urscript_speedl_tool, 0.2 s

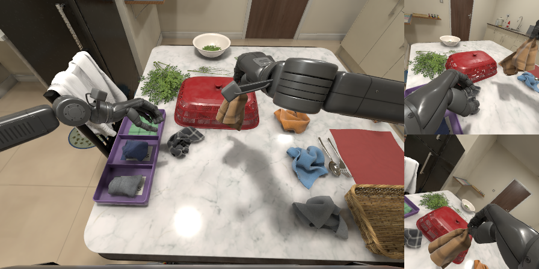R 98 302 387, -9 91 41, -19 -42 89, 0, tips 12 50 120, 18 59 126, 4 52 124, -13 50 122, -28 52 110. L -146 438 369, 68 71 -18, -25 0 -97, 26, tips 15 -27 124, 21 -68 125, 4 -68 125, -12 -68 122, -28 -70 109. Base. Head 0 52. Camera 642, 0 80 60, 100 0 0

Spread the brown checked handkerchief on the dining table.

speedl(in_tool([0.000, 0.000, 0.000, 0.00, 0.00, 0.00]), a=5) # right
rq_move(255) # right
set_thumb([0.000, 0.000, 0.000]) # right
set_index([0.000, 0.000, 0.000]) # right
set_middle([0.000, 0.000, 0.000]) # right
set_ring([0.000, 0.000, 0.000]) # right
set_little([0.000, 0.000, 0.000]) # right
speedl(in_tool([0.000, 0.000, 0.000, 0.00, 0.00, 0.00]), a=5) # left
rq_move(186) # left
set_thumb([0.000, 0.000, 0.000]) # left
set_index([0.000, 0.000, 0.000]) # left
set_middle([0.000, 0.000, 0.000]) # left
set_ring([0.000, 0.000, 0.000]) # left
set_little([0.000, 0.000, 0.000]) # left
set_base([0.000, 0.000, 0.00])
set_head([0.00, 0.00])
